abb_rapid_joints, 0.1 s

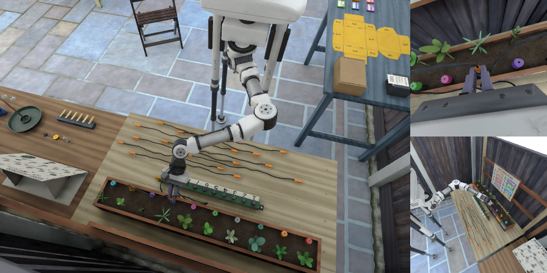R joints -34 95 97 94 -55 -63 -71, 920 -123 161, 68 -1 -74, -2 -100 0, 11. Torso joints 661. Base. Camera 1146 114 1151, -48 -16 -86, -29 96 -2
MoveAbsJ [-33.7,95.2,97.3,93.8,-54.8,-63.3,-71.0], vmax, fine, tool0;
g_MoveTo 11.2;
Set_torso [660.6];
Set_base [0.0,0.0,0.0];

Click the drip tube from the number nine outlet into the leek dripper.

MoveAbsJ [-33.3,94.3,97.9,92.7,-55.3,-63.0,-70.3], vmax, fine, tool0;
g_MoveTo 0.0;
Set_base [0.1,0.1,0.0];
